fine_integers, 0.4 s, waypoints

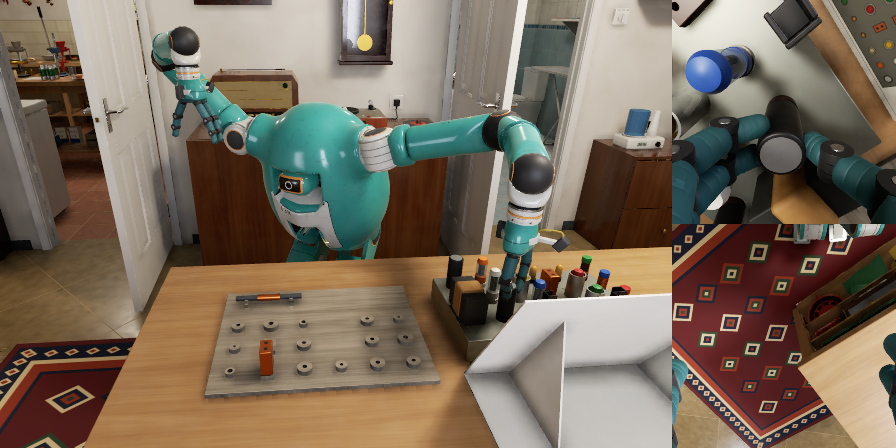R 301 -219 314, 0 0 -100, 0 100 0, 126, tips 0 -75 146, 12 74 147, -12 74 147. L 391 636 124, 0 0 -100, 99 -14 0, 21, tips 0 20 145, 12 -18 146, -12 -20 146. Base. Camera 1225 681 610, -81 -41 -41, -46 89 0
30053,-21923,31437,9,31401,13,12610,0,-7489,14558,1152,7364,14674,-1151,7364,14673,39061,63600,12423,23727,20567,-83,2149,0,1961,14477,1152,-1750,14578,-1151,-2044,14597,0,0,0

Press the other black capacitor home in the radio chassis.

30100,-21849,31436,8,31406,1,12610,0,-7487,14560,1152,7360,14675,-1151,7360,14675,39042,63736,10618,23745,20586,-101,658,0,-422,13392,1152,-86,13912,-1152,39,13821,6,-11,1
